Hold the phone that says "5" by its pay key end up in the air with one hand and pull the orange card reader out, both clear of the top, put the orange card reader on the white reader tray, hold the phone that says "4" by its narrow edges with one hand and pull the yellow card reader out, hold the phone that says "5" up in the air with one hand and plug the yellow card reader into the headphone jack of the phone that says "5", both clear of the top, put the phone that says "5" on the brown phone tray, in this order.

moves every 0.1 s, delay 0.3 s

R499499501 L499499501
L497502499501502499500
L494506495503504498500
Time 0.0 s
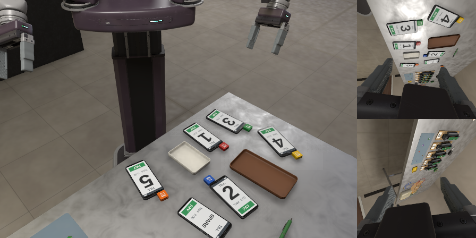C540 R393605422509569428588461473094e400504492 L568616479471583453559478423094e556506517

L490510490506507496500
L486513487508511494500
L483516485508513493500
R499500500500500500460 L482517483508514492489
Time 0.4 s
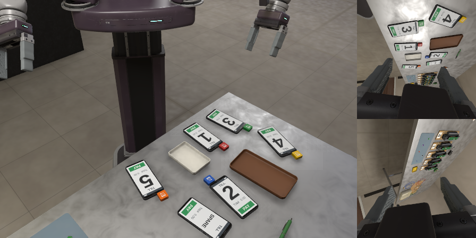C540 R393605423509569428588461473094e400504492 L566618476470587460554480418094e555507512

R499500501500500500460 L482516483507515492500
R500500501500500500473 L483515483507515491500
L483515482506514490500
R499499501 L482514481505514490500
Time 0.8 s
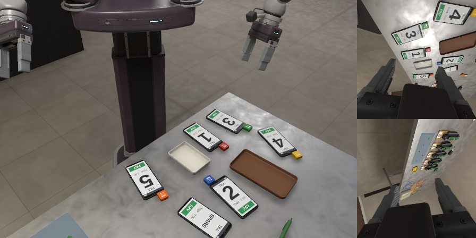C540 R393605422509569428588461473054e400504492 L559626469474594477532486406083e551510500

L481514480504515490500
L482514479502515489500
L480514478501515489500
L479513476500515489500
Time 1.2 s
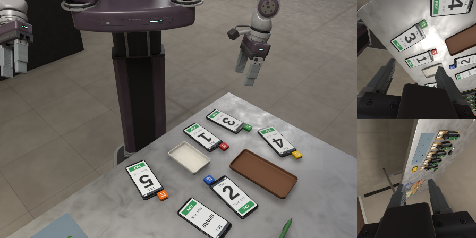C540 R393605422508569428588461473047e400504492 L552633460485598491508492401083e543513487

L476513471497515489500
L472513468493514491500
L467512465490514494500
L463511464489514496500
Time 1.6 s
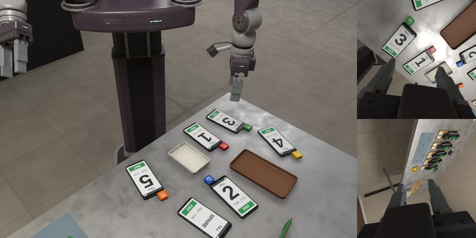C540 R393605422508569428588461473047e400504492 L543640448500600493484493402083e532518476

L459511465489514497500
L456511465488514498500
L455511468488513497500
L456511472489513494500
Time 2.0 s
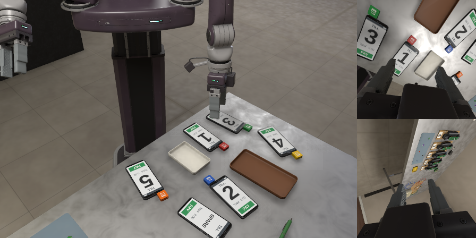C540 R392605422508569428588461473047e400504493 L527646432504597478462481409083e520525468

L458512476492514491500
L461514481496513488500
L461516486498512486500
L460517488499512486500
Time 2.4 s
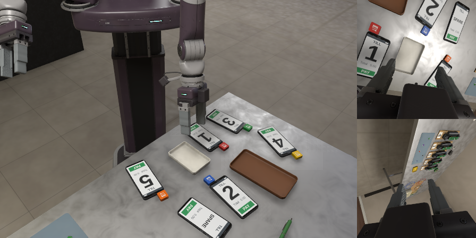C540 R392605422508569428588461473047e400504493 L508652418507593463442474423083e504533462

L458518489498512486500
L456518491497512486500
L456517493497510486500
L457516494495508487500
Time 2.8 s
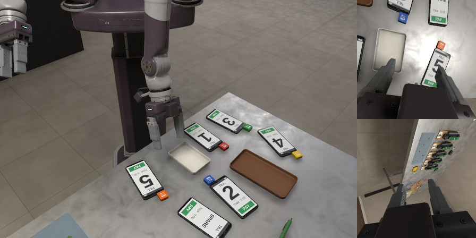C540 R392605422508569428588461473047e400504493 L490660411519589459425487436083e485544461

L465513496495507490500
L477508498496505494500
L488504500497502497500
hold
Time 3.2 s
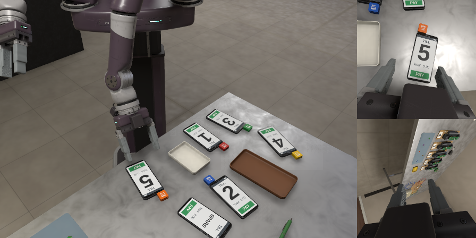C540 R392605422509569428588461473047e400504493 L471667408530582451415499447083e468558465

hold
hold
hold
hold
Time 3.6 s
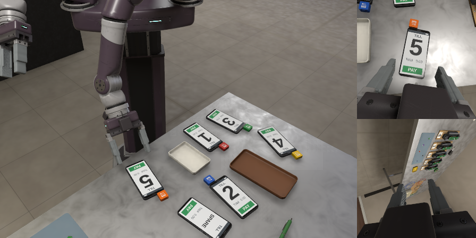C540 R392605422509569428588461473047e400504493 L468668408532579448414501448083e465561466

hold
R502498503 L502498501
hold
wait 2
L501501501
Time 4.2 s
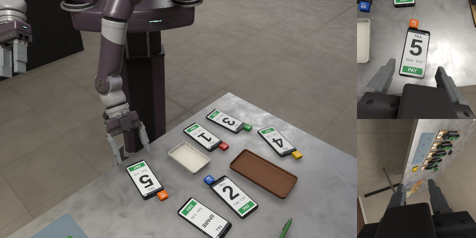C540 R392605423509569428588461473047e400503493 L468668408532579448414501448083e466561466

L504507499500501501500
L506514497
L507520496
L506522496499501500500
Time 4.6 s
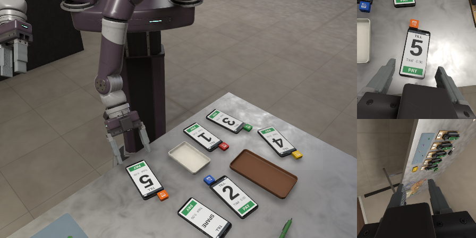C540 R392605423509569428588461473047e400504493 L469670407531580448414500449083e466562465

L504517498
L502511500
L501506501
hold
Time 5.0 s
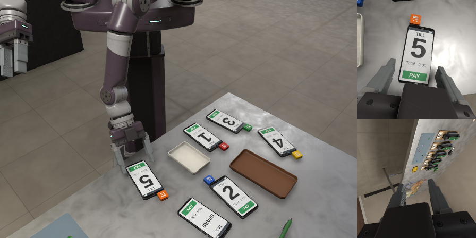C540 R392605422509569428588461473047e400504493 L471679405531580448414500449083e468571464

hold
L500499500500500501472
hold
hold
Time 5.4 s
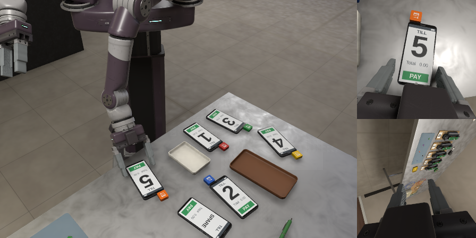C540 R392605423509569428588461473047e400504493 L471680405531579447414500450083e468573464

hold
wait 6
R508502501502501499500 L500490501
R516507500505501497500 L501479501500501500500
R524511500509502496500 L506470503500505500500
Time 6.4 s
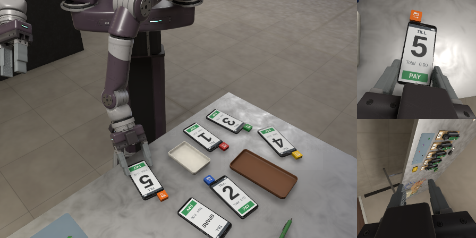C540 R392605423509569428588461473047e400504493 L471680405530580448414500450067e468573464

R531514500511503495500 L512467507499509500500
R536516500513503494500 L518476511499513499500
R538518500514503494500 L522488514500517499500
R539518499514503493500 L522494515500518499500
